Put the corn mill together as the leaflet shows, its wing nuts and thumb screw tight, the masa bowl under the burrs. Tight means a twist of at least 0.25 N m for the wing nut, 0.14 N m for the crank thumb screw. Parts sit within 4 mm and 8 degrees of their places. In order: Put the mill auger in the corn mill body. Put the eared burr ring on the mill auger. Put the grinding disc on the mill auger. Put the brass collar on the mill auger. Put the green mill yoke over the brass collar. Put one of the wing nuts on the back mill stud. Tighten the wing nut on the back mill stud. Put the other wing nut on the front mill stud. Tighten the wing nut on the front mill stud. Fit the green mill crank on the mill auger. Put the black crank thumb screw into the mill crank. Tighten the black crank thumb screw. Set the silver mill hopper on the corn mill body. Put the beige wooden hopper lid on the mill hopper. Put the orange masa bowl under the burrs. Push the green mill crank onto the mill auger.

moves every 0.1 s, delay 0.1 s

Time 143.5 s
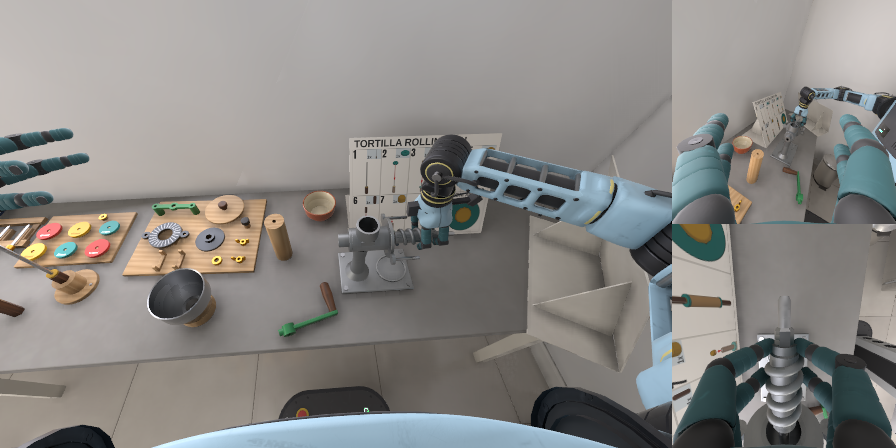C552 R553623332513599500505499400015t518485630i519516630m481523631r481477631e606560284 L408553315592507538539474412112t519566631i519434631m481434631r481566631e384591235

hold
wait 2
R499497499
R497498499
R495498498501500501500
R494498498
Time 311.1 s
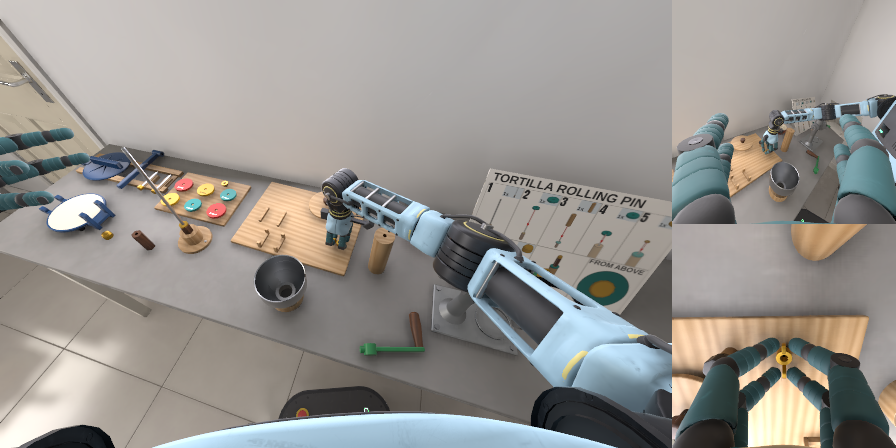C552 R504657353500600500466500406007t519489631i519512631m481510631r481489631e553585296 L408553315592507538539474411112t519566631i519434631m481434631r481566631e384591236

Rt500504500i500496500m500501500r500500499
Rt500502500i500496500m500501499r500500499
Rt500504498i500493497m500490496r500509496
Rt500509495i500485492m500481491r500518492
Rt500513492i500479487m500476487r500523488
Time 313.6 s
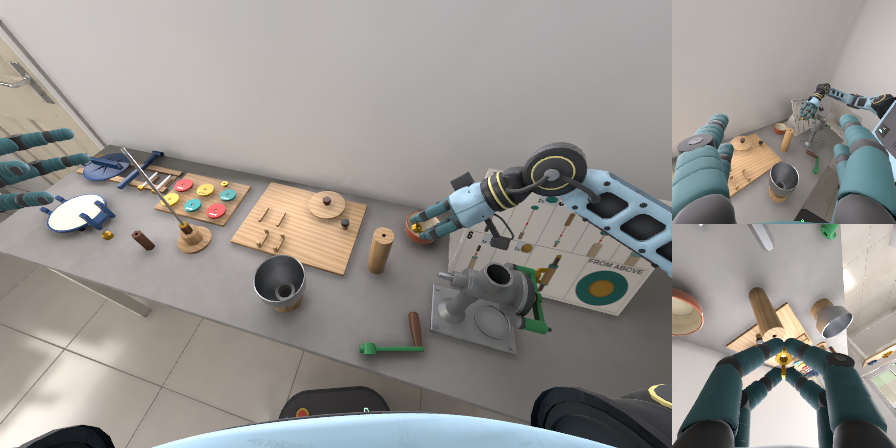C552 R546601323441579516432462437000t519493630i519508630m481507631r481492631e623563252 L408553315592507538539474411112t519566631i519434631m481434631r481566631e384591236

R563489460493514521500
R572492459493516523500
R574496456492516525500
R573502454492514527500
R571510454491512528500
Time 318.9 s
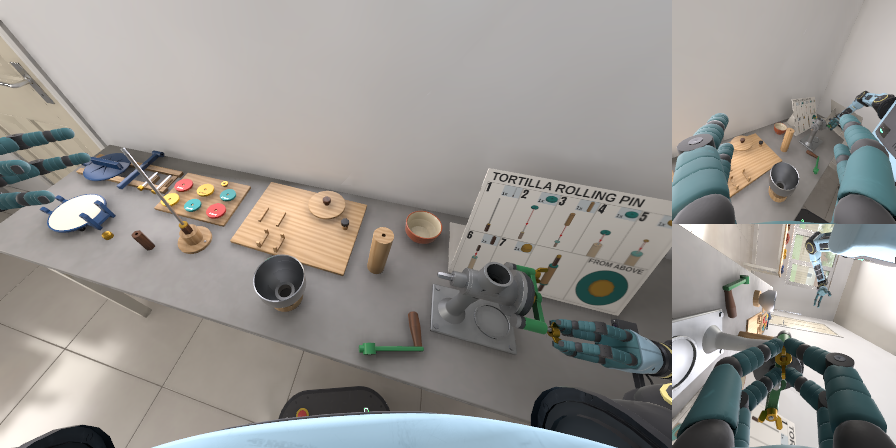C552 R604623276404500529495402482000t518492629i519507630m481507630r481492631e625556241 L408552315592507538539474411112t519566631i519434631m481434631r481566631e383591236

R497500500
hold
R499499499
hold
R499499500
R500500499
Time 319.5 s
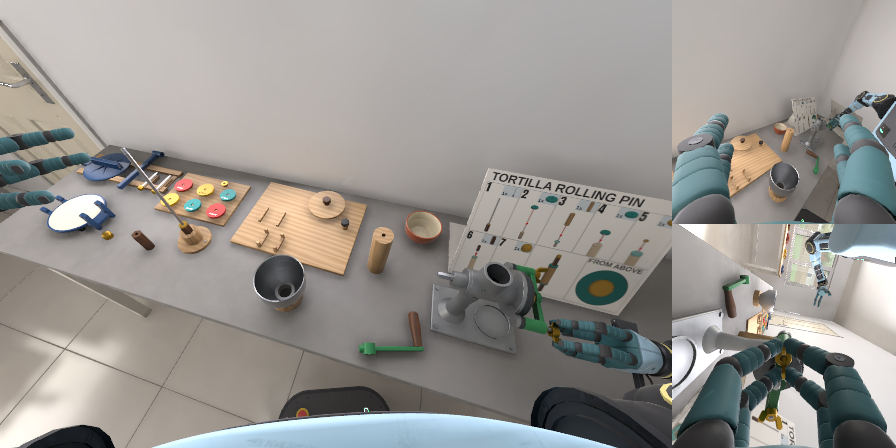C552 R604623276404500529495402481000t518492629i519507630m481507630r481492631e625556241 L408552315592507538539474411112t519566631i519434631m481434631r481566631e384591236

R500500498
hold
R498499498
hold
R497499499
hold
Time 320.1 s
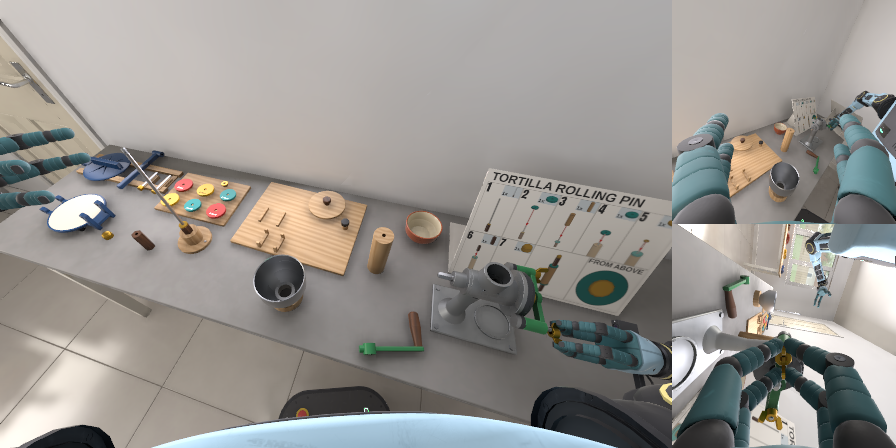C552 R604623276404500529495402482000t518492629i519507630m481507630r481492631e625556241 L408552315592507538539474411112t519566631i519434631m481434631r481566631e384591236

hold
R498499500
Rt501511495i499481489r499522488
R500498499
R499498499
R500498500
R501499501
R500499501
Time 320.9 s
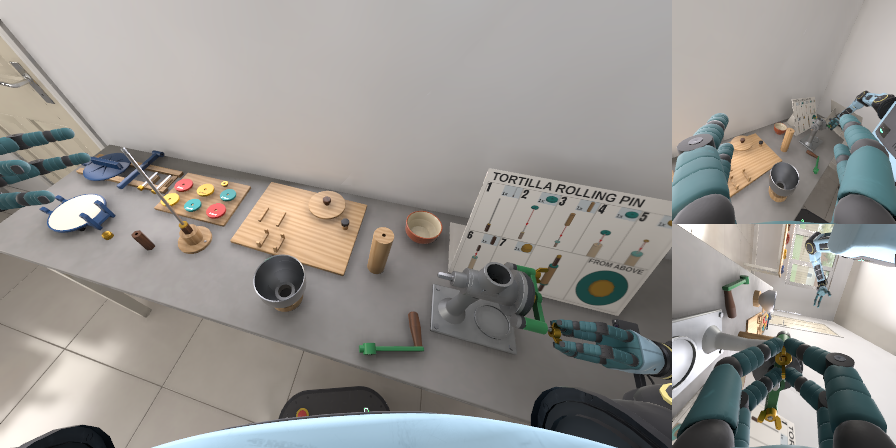C552 R604623276404500529495402482000t519492629i519507630m481507630r481492631e626556241 L408552315592507538539474411112t519566631i519434631m481434631r481566631e384591236

hold
R498499500
hold
R497500499
R497500499
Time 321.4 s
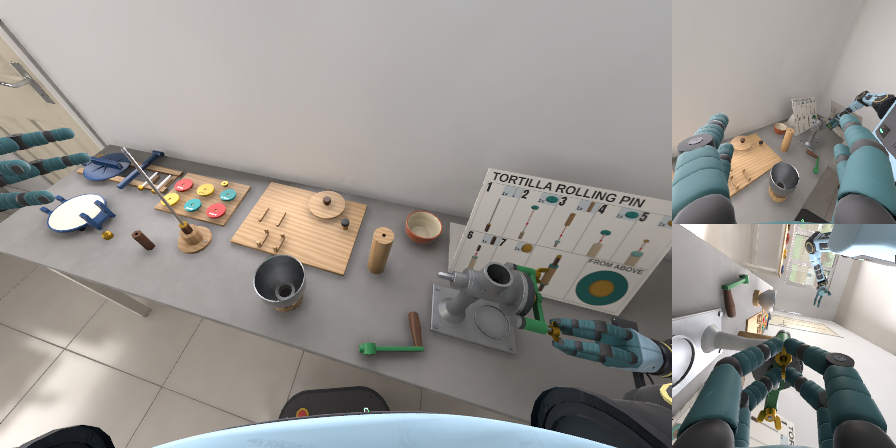C552 R604623277404500529495402481000t519492630i519507630m481507630r481492631e626556241 L408552315592507538539474411112t519566631i519434631m481434631r481566631e384591236

R497500499
R497500500
hold
R497499499
R497499499500500501500
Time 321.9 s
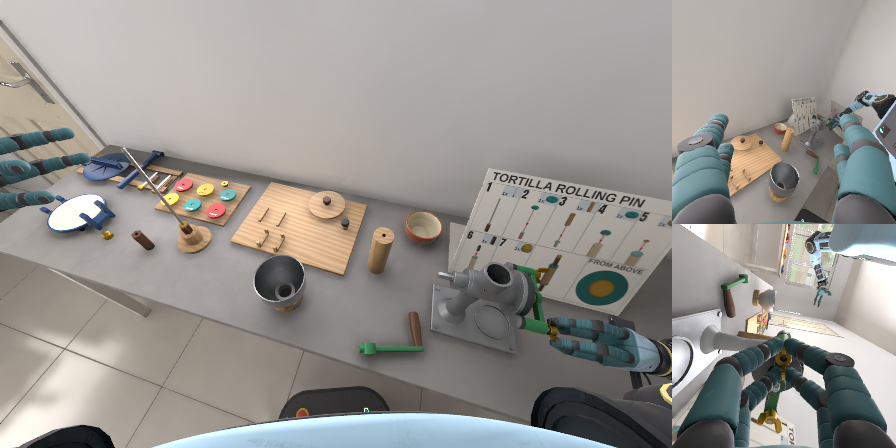C552 R603623277404500529495402481000t519492630i519507630m481507630r481492631e626556241 L408552315592507538539474411112t519566631i519434631m481434631r481566631e384591236

R497499499
hold
R497500499
R497500499
R497499500500501500500
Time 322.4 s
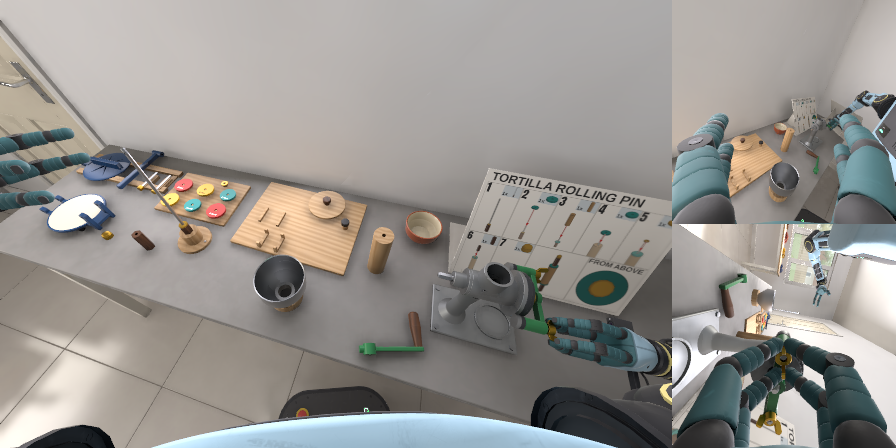C552 R602623277404499529496402482000t519492630i519507630m481507630r481492631e626556241 L408552315592507538539474411112t519566631i519434631m481434631r481566631e384591236

R496499500
R496499500500502500500
hold
R496499500501502500500
hold
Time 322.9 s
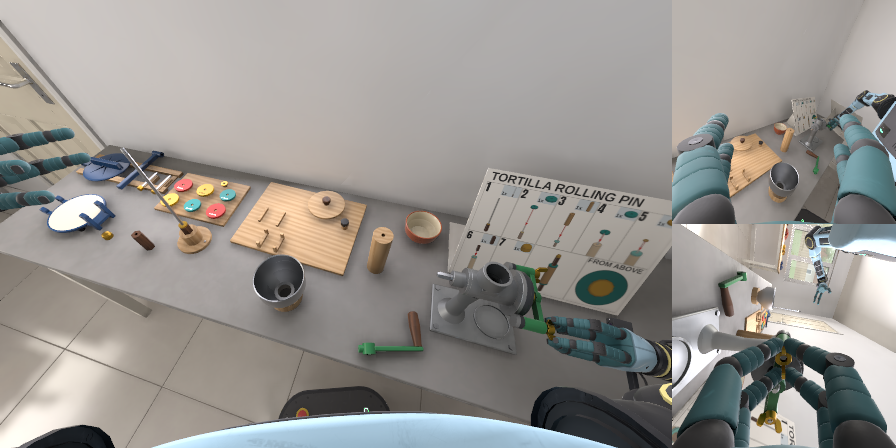C552 R602623277405499531495402482000t519492630i519507630m481507630r481492631e625555240 L408552315592507538539474411112t519566631i519434631m481434631r481566631e383591237

R497499500
R498499499500500500500
hold
hold
hold
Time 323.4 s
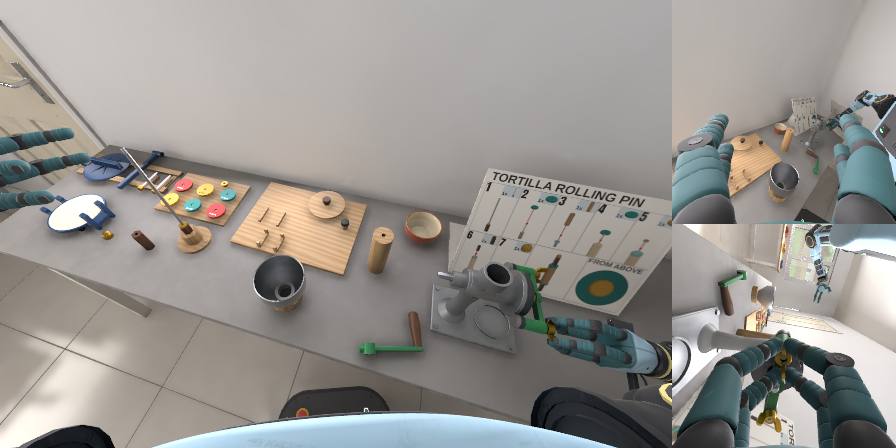C552 R602623277405498532495402482000t519492630i519507630m481507630r481492631e625555240 L408552315592507538539474411112t519566631i519434631m481434631r481566631e383591236

hold
R498499500499500500500
R498499500490500503500
R498499500478500507500
R498499500460500512500
R498499500446499517500
R498499500436499520500
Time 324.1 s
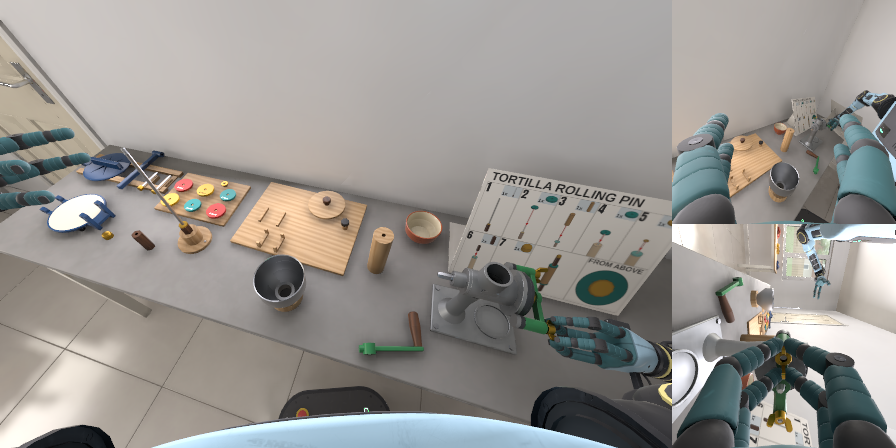C552 R602623277405499532502400500000t519492630i519507630m481507630r481492631e626555240 L408552315592507538539474411112t519566631i519434631m481434631r481566631e383591237

R498499500435499521500
R498499500451499515500
R498499499471500509500
hold
hold
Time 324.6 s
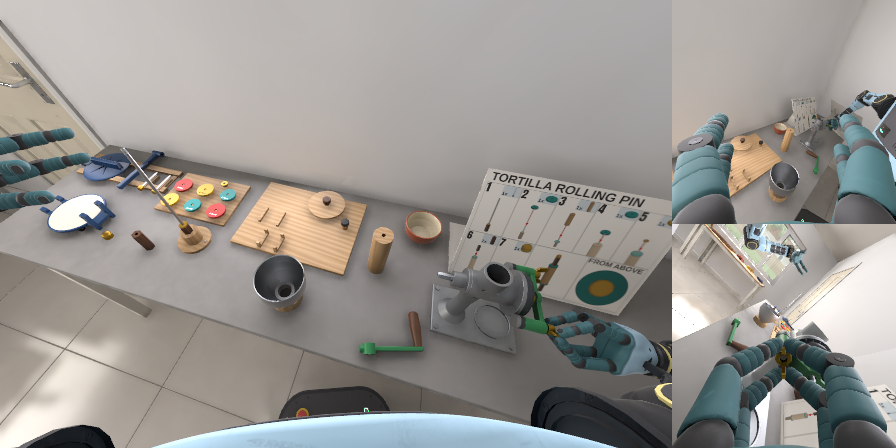C552 R602623277405499532523428566000t519492630i519507630m481507630r481492631e626555240 L408552315592507538539474411112t519566631i519434631m481434631r481566631e383591236

hold
hold
Rt500506498i500490496m500488495r500512495
R498499499500501499500t501500500i500499500m500499500r500500499
R499498500499504496500t500498500i500502500m500502500r500498500
R500497500498507493500t500496500i500504500m500504500r500496500
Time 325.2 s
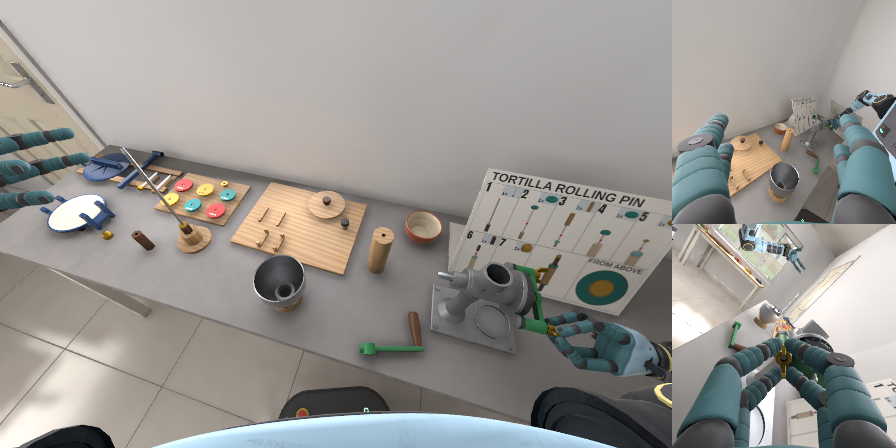C552 R602623277405499533524431568001t520491630i519508630m481508631r481491631e625555240 L408552315592507538539474411112t519566631i519434631m481434631r481566631e383591236

R501495500497510490500t499489500i500511500m500513499r500489500
R503494499496512488500t499481501i500516501m500518500r500482500
R504494499495514486500t499486501m500514500r500485500
R505494499495514486500t500493500r500492500
R504495499495514486500i500504500r500498500
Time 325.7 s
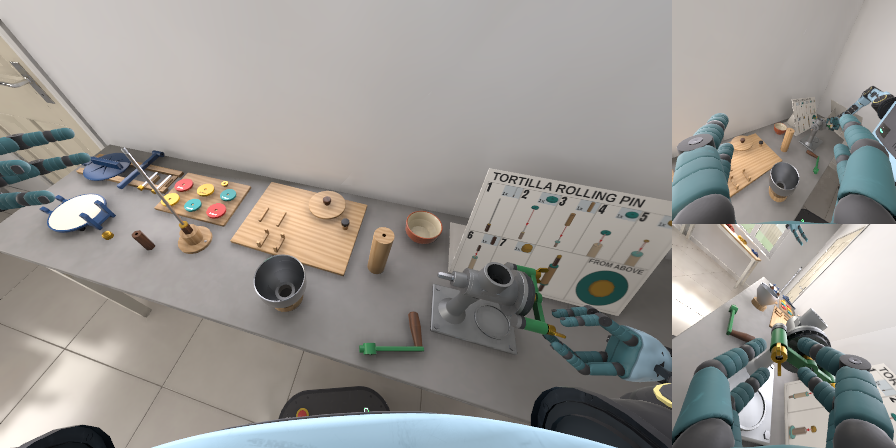C552 R603621278412515546524431568033t518474631i519523631m481524631r481474631e626545235 L408552315592507538539474411112t519566631i519434631m481434631r481566631e384591236

R504495500496512488500t500501500e493470480
R503496500497510490500
R502496500498507493500
R502493501
R502489504500502498500
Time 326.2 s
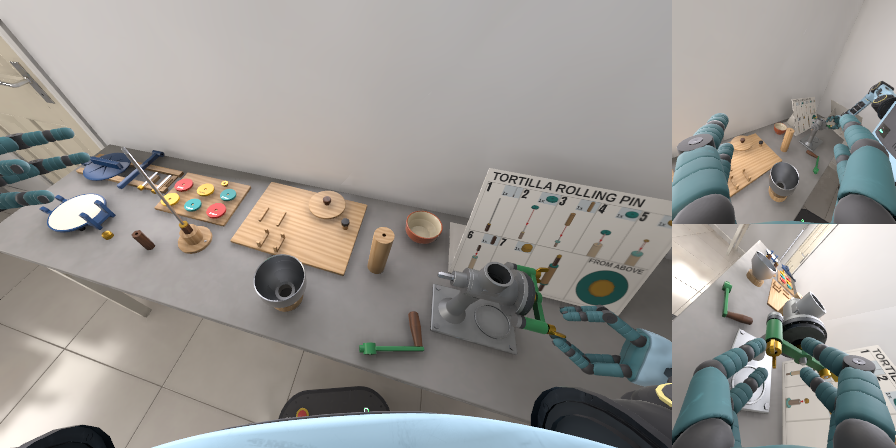C552 R605620278423529557524431568035t519474631i519526631m481526631r481474631e624534228 L408552315592507538539474411112t519566631i519434631m481434631r481566631e384591237

R503487509502501499500
R505487514
R506491519503500499500
R507497522503500499500t500503500i500498500m500499500
R506505522503500499500t500509498i500491498m500491498r500511498
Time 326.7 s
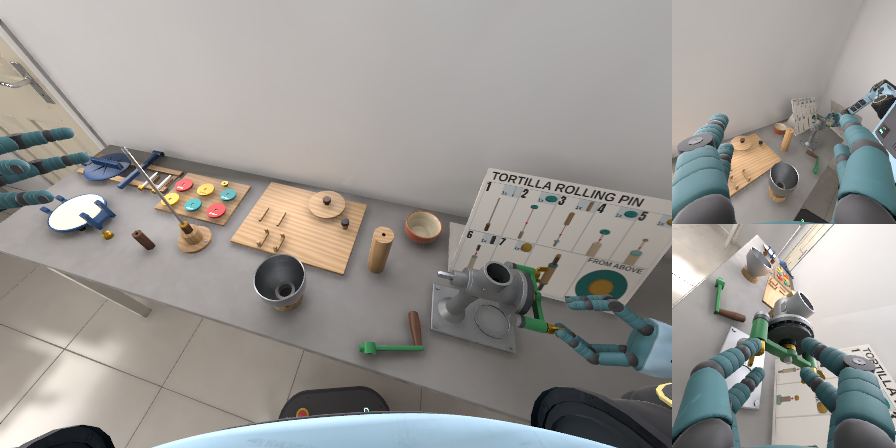C552 R607616283424530558523429567040t519470632i519526631m481526631r481471631e623531228 L408552315592507538539474411112t519566631i519434631m481434631r481566631e384591237

R505513518503501499500t500509498i500489497m500489497r500511497
R503518511503501499500t500510498i500490497m500489497r500511497
R500522503503501499500t500498501i500507501m500506501r500496501
R498521494503500499500t499494502
R495518488503500499500t499491502i500509502r500492502
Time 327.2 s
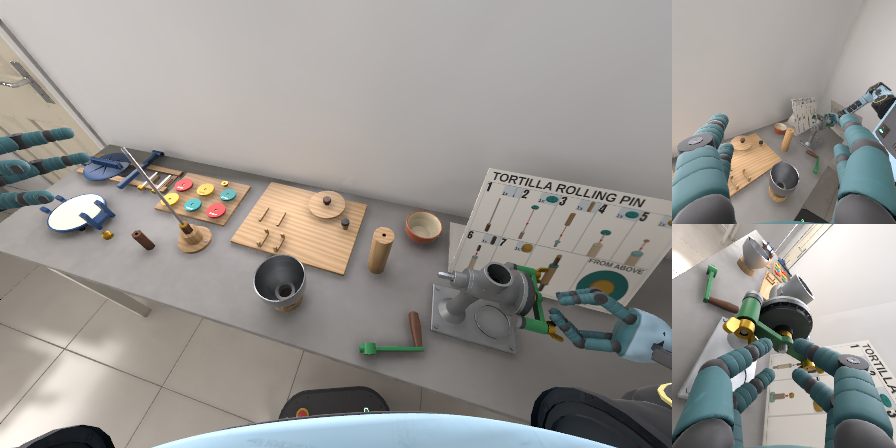C552 R608621288425528559523426564023t519480630i519519630m481519629r481480630e624537230 L408552315592507538539474411112t519566631i519434631m481434631r481566631e384591237

R493512482503500499500t499491502
R491505478503500499500t500491502
R491496478503500499500t500491501
R492488479503500499500
R495481485503500499500t500498500
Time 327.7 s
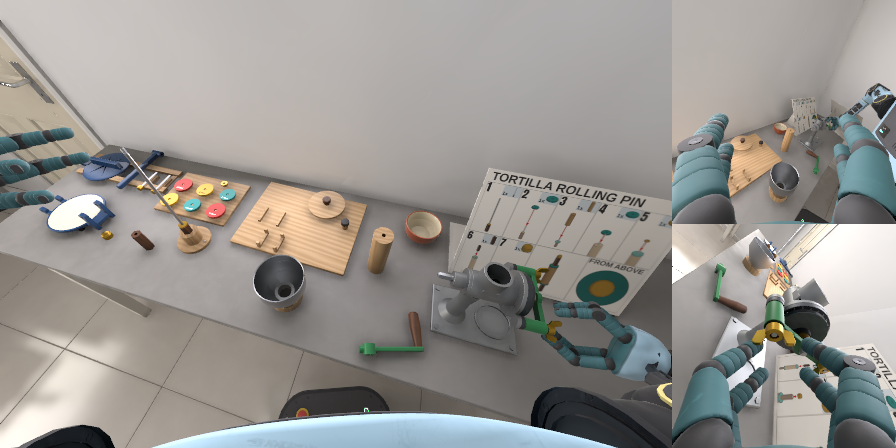C552 R606624281425527560522424561040t518470632i519525631m481525631r481474631e624539230 L408552315592507538539474412112t519566631i519434631m481434631r481566631e383591236

R497478491503500499500t500501500
R500477500503500499500t501504500
R503479507503500499500t501505499
R505484514503500499500t501506499
R506490518503500500500t500507499
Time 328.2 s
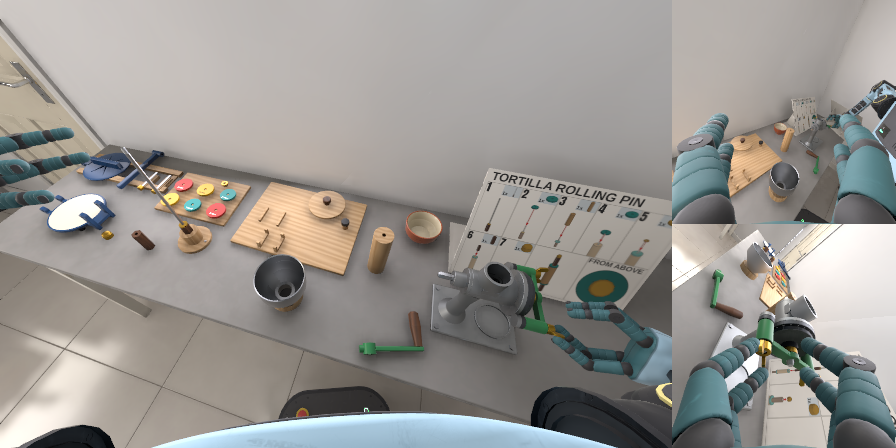C552 R605616280426526562520421558042t519467632i519525631m481525631r481471631e623532227 L408552315592507538539474411112t519566631i519434631m481434631r481566631e384591237

R506497522503500500500t500511498
R506506521503500500500t500510498
R505514517503500499500t500509499
R503520511503501499500
R500522502503501499500t499502500
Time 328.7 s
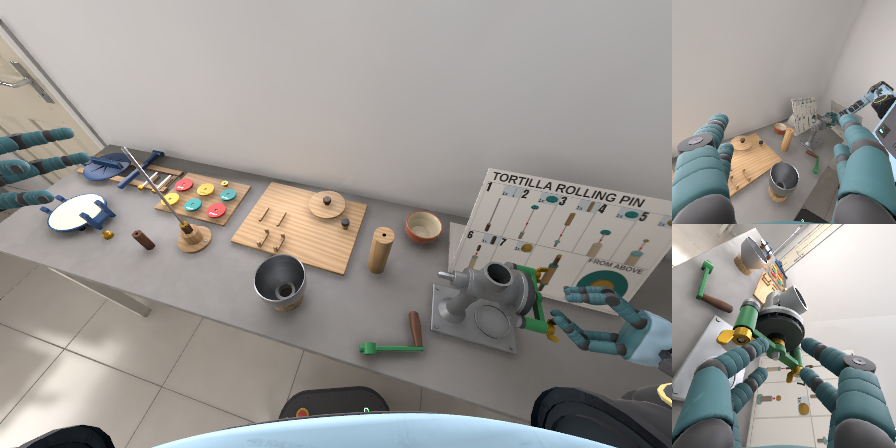C552 R608617287425524562519419555031t519478630i519525631m481525631r481474631e624535229 L408552315592507538539474411112t519566631i519434631m481434631r481566631e384591237

R498521494503501499500t499499501
R495517486503500499500t499496501
R493511482503500498500t499493502
R491504478503500498500t499491502
R491496478503500499500t500489502
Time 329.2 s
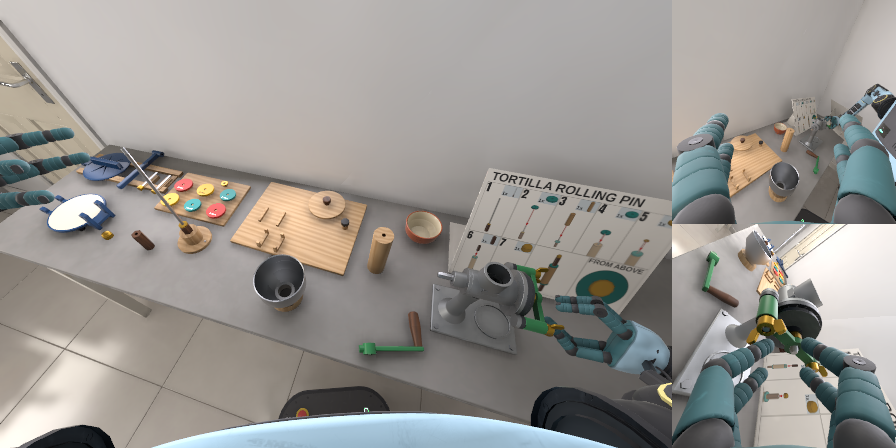C552 R607624284426523563519416552027t518482630i519525631m481525631r481474631e625540231 L408552315592507538539474411112t519566631i519434631m481434631r481566631e383591236

R492487480503500499500t500491501
R494480484503500499500t501494500e496485487
R498477492503500499500t501497500
R500477500503500499500t501500500
R503480508503500500500t501503500
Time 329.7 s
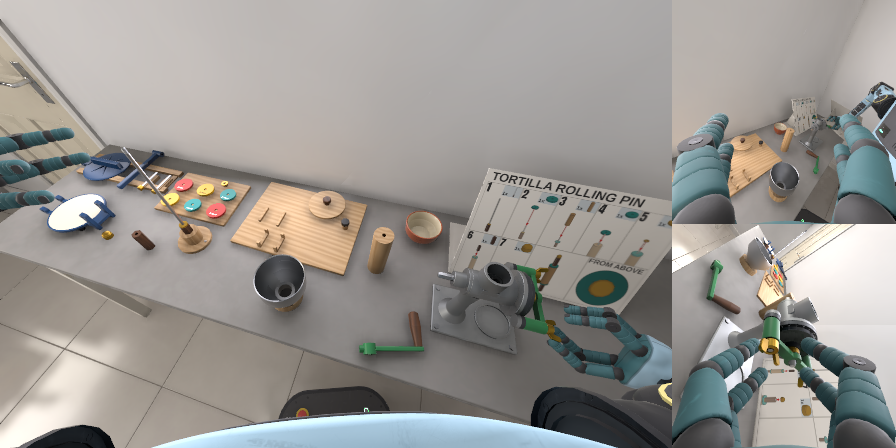C552 R604618279427522565517414548041t518468632i519525631m481525631r481474631e624536228 L408552315592507538539474411112t519566631i519434631m481434631r481566631e384591237

R505485515503500500500t501505500
R506492519503500500500t500507499
R506499521503500499500t500508499
R505508519503500499500t499507499
R505515516503501499500t499507499
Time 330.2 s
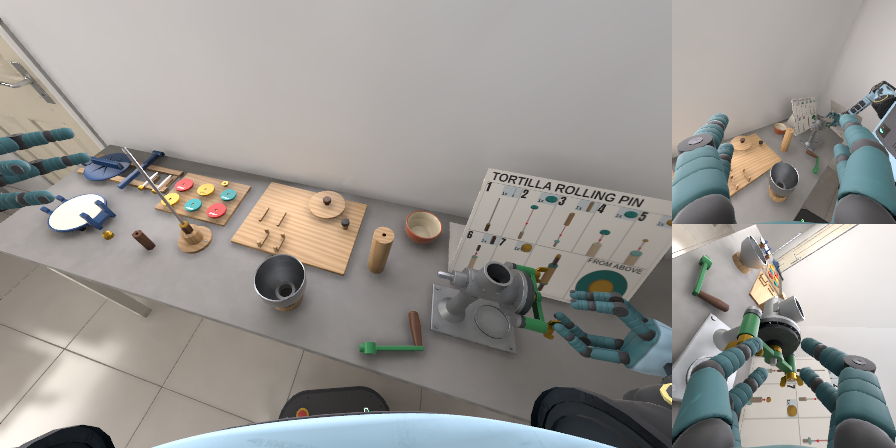C552 R607614285427520565516412545037t519472631i519525631m481525631r481474631e623534227 L408552315592507538539474411112t519566631i519434631m481434631r481566631e384591237

R502520509503501499500
R500522501503501499500
R497520493503500499500t499498501
R495517486503500499500t499495501
R492510481503500499500t499493502
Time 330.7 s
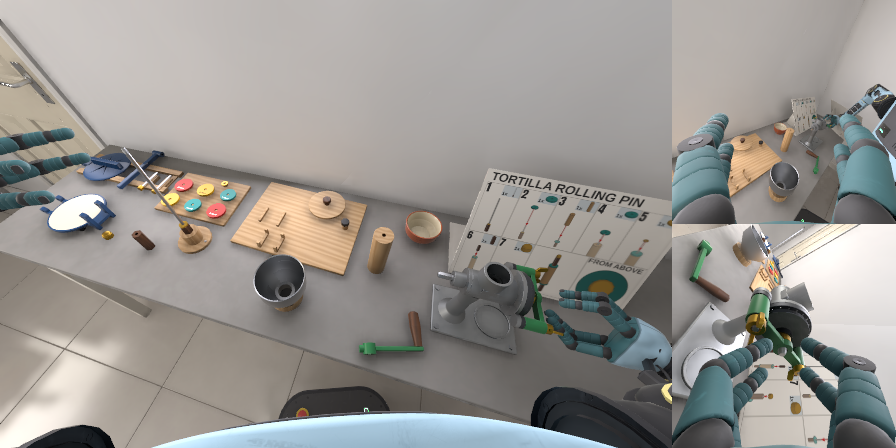C552 R607621286427518566516410542028t518482629i519525631m481525631r481474631e625540231 L408552315592507538539474411112t519566631i519434631m481434631r481566631e384591237

R491503478503500499500t500491502
R491495478503500499500t500490502
R492487480503500499500t501493501
R494484485
R496485490502499499500
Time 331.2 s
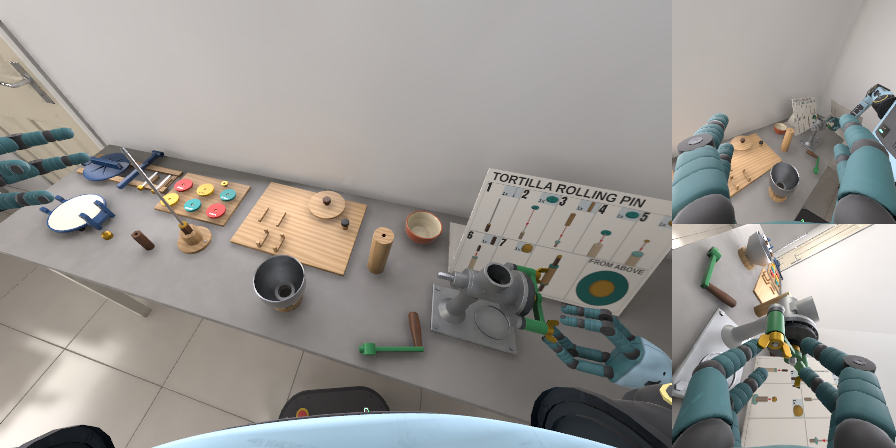C552 R604621279427517567514409538039t518470632i519525631m481525631r481474631e625540229 L408552315592507538539474411112t519566631i519434631m481434631r481566631e384591236

R498491495503496501500t501502500
R499497498504492502500t501505499
R499503500506487503500t501507499
R498507501508482504500t500508499
R497509502510478505500t500508499
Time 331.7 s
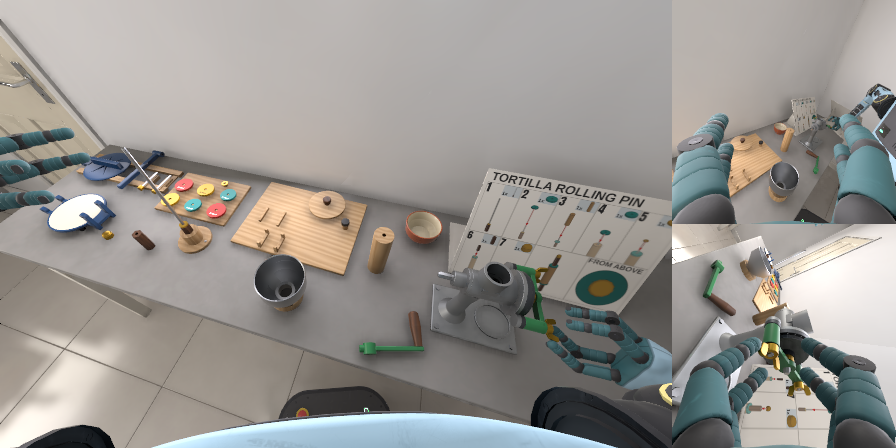C552 R603619277421512561512407535040t519469632i519525631m481525631r481474631e625539230 L408552315592507538539474411112t519566631i519434631m481434631r481566631e384591237

R496510502511475506500t499507499
R496510502510477505500
R497509501509480504500
R498506501506487503500t500499500
Rt500497500
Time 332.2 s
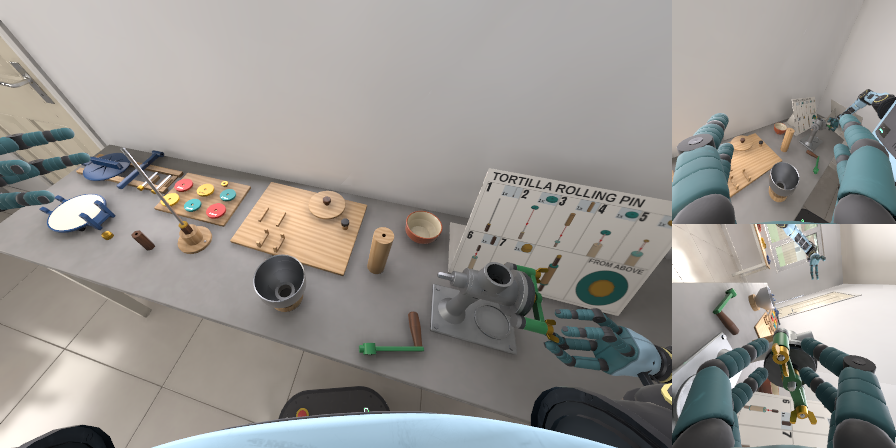C552 R602622277406500535509404525032t518477631i519525631m481525631r481474631e626552238 L408552315592507538539474412112t519566631i519434631m481434631r481566631e384591236

hold
hold
hold
hold
R500499499508499496500t500504500i500496500m500496500r500505500
R500499498517498493500
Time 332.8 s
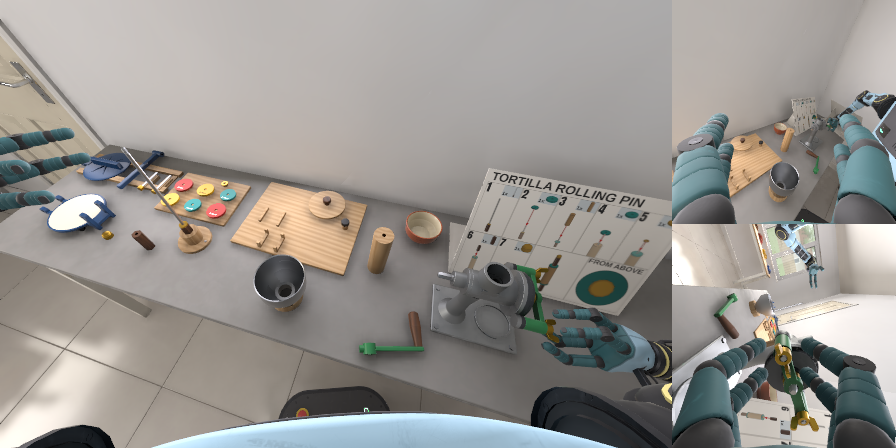C552 R602623278405498532509403524035t518474631i519525631m481525631r481474631e626555240 L408552315592507538539474411112t519566631i519434631m481434631r481566631e384591236

R500499498524498491500t500504500i500496500m500496500r500505500
R500500498526499491500t500504500i500496500m500496500r500505500
R500500499519500494500t500504500i500496500m500496500r500505500
R500500499511500497500t500504500i500496500m500496500r500505500
Rt500504500i500496500m500496500r500505500
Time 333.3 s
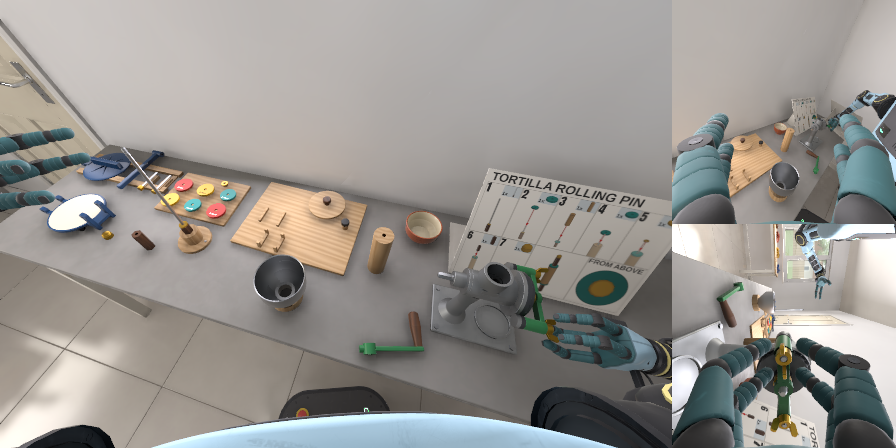C552 R602623277405500530499400497023t518480631i519520631m481520631r481481631e626555240 L408552315592507538539474411112t519566631i519434631m481434631r481566631e384591236

Rt500504500i500496500m500496500r500505500
Rt500504500i500496500m500496500r500505500
Rt500504500i500496500m500496500r500505500
Rt500504500i500496500m500496500r500505500
Rt500504500i500496500m500496500r500505500
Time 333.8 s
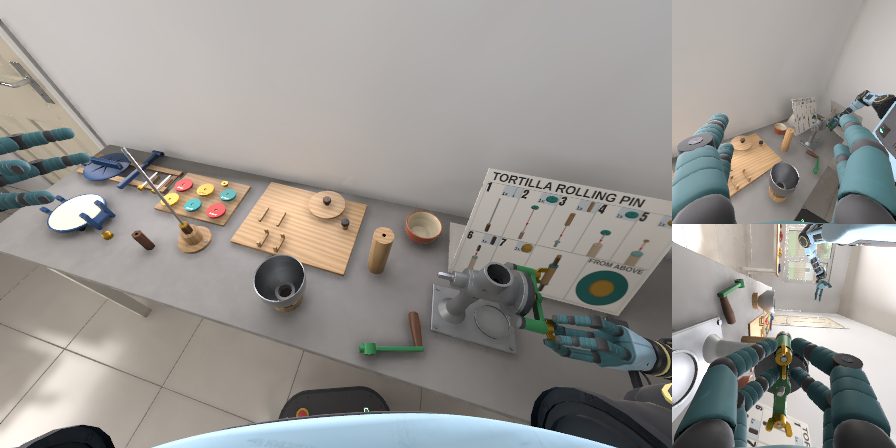C552 R602623277405500530498400494012t518486631i519514631m481514631r481488631e626555240 L408552315592507538539474411112t519566631i519434631m481434631r481566631e384591236

Rt500504500i500496500m500496500r500505500
Rt500504500i500496500m500496500r500503500
R500499499498500500500t500504500i500501500m500496500r500500499
R500499499494500501500t500499500m500496500r500499499
R500499499487500503500t500508496i500487494m500487494r500515493
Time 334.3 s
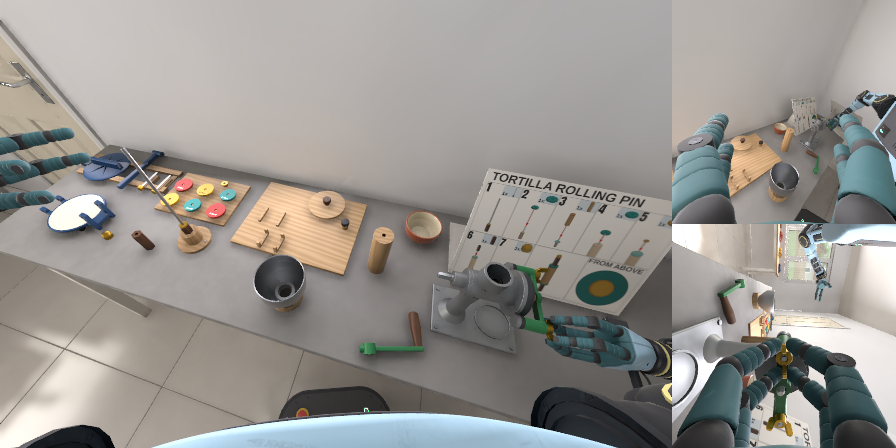C552 R602623277405500530498400494003t518491631i519510631m481510631r481491632e626555240 L408552315592507538539474411112t519566631i519434631m481434631r481566631e384591236

R499499499481500506500t500518490i500473485m500475485r500529483
R499499499474500508500t500525484i500466476m500466474r500537474
R500499499469500509500t500524485i500469478r500535475
R500499499467500510500m500467475
R500499499466500510500t500523486
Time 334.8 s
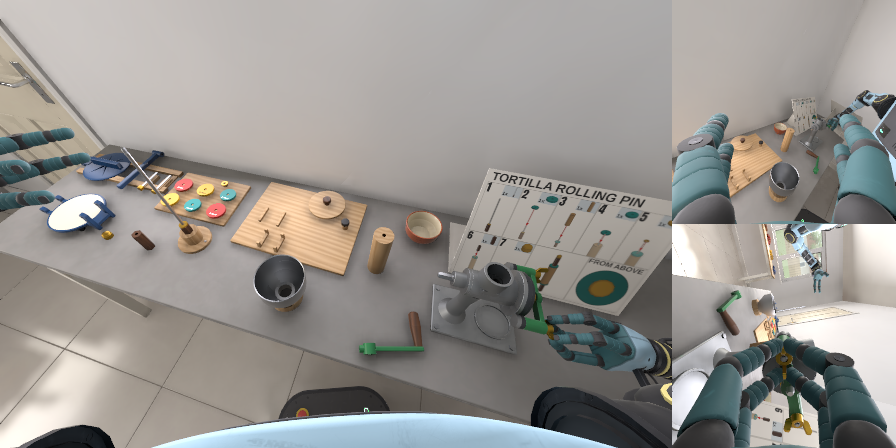C552 R602623277405500530506402520000t518493630i519506629m481507630r481494630e626555240 L408552315592507538539474411112t519566631i519434631m481434631r481566631e384591236

R500499499465500511500
R500499499465500510500
R500500499465500510500
R500500499465500510500
R500500499465500511500
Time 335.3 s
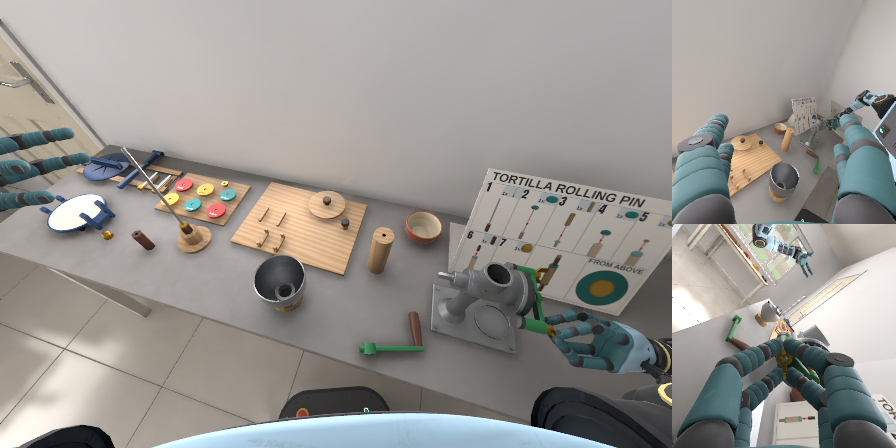C552 R602623277405501530519424562000t518493630i519506629m481508630r481494630e626555240 L408552315592507538539474411112t519566631i519434631m481434631r481566631e384591236

R500500499465500511500
R500500499465500510500
R500500499465500510500
R500500499465500510500
R500500499465500510500r500532476
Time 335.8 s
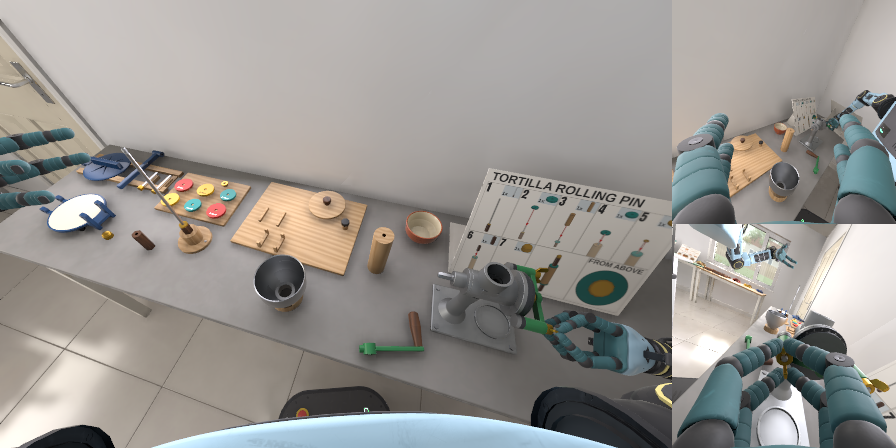C552 R602623277404500530528464589000t518493630i519506629m481508631r481495630e626555240 L408552315592507538539474411112t519566631i519434631m481434631r481566631e384591237

R500500499464500511500
R500500499464500511500
R500500499464500511500
R500500499464500510500
R500500499464500510500i500470479m500464474r500531478
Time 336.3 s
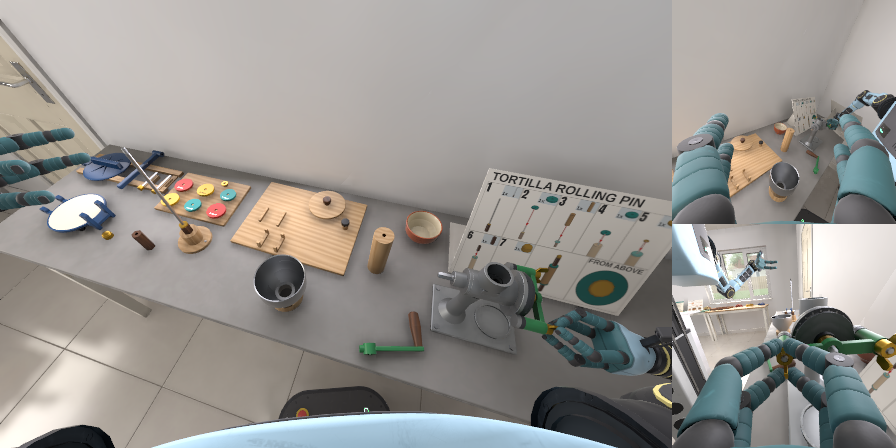C552 R602622277404500530529513595000t518492630i519506629m481510631r481496630e626555240 L408553315592507538539474411112t519566631i519434631m481434631r481566631e384591236

R500500499464500510500
R500500498464501511500
R500500498464501511500i500472481m500463473r500529479
R500500498467500510500
R500500498471500508500
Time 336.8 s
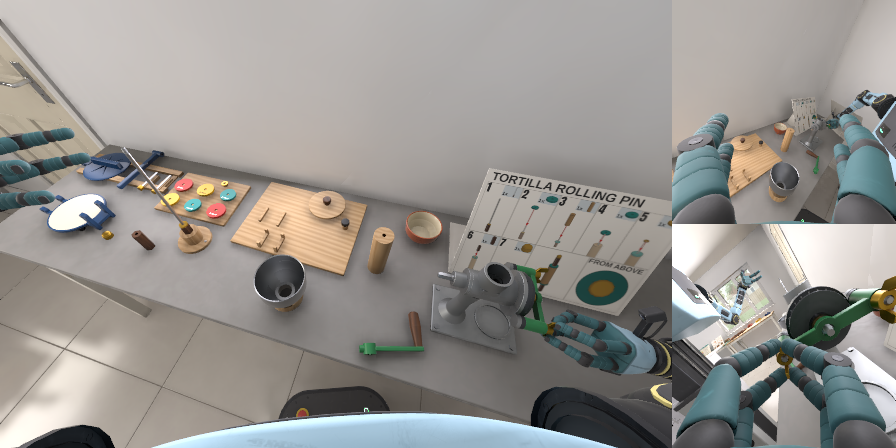C552 R602622277405500530525558578000t518490630i519504629m481512631r481497629e626555240 L408553315592507538539474411112t519566631i519434631m481434631r481566631e384591236

R500500498480500506500i500474482m500461472r500527481
hold
hold
R500501498496500501500i500476483r500525482
hold
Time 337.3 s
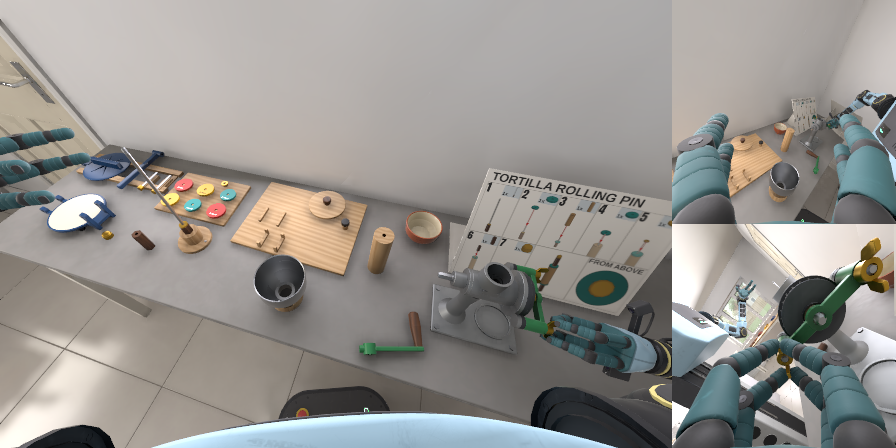C552 R602622278405500530520576562000t517489631i519503629m481513631r481499629e626554240 L408553315592507538539474411112t519566631i519434631m481434631r481566631e384591236

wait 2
R500501498495500502500
R500501498493500502500
R500501498491500503500i499476483m499460470r499525482
R500501498491500503500
R500501498491500503500
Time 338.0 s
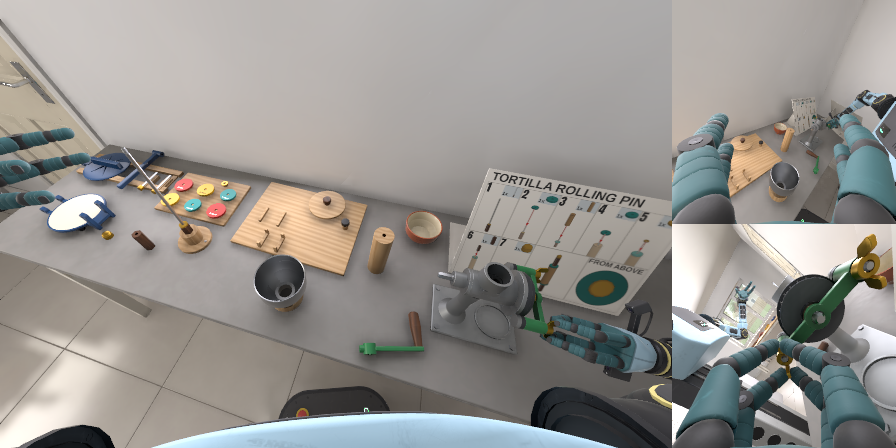C552 R602622278405501530519579559000t517489631i519503629m481513631r481498629e626554240 L408553315592507538539474411112t519566631i519434631m481434631r481566631e384591236

hold
R500500498494500502500t502528484i499477484m499460470r499524483
hold
hold
Ri499478485m499459470r499524483
